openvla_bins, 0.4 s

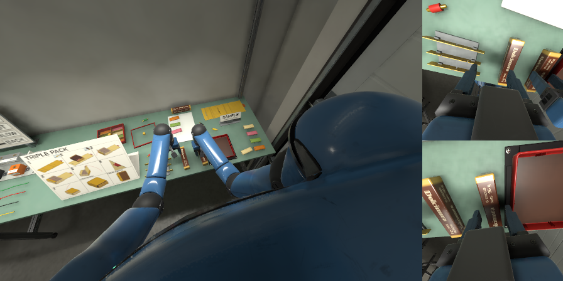R -61 74 926, 0 54 84, 93 -30 19, 55. L -223 77 859, 0 53 85, 94 -29 18, 68. Base. Camera 869, 0 -53 -85

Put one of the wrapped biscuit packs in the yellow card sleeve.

128 133 136 128 128 128 133 128 128 128 128 128 128 184 128 128 128
